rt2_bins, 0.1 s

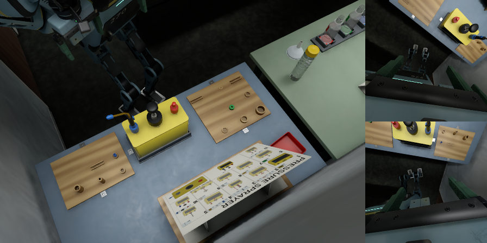R 297 -313 508, 0 0 -100, 0 -100 0, 110. L 360 -62 534, 0 0 -100, 0 -100 0, 110. Base. Camera 855 -550 1141, -25 31 -92, 78 62 0

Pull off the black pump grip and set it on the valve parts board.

0 128 128 128 128 128 128 0 128 128 128 128 128 128 0 133 128 123
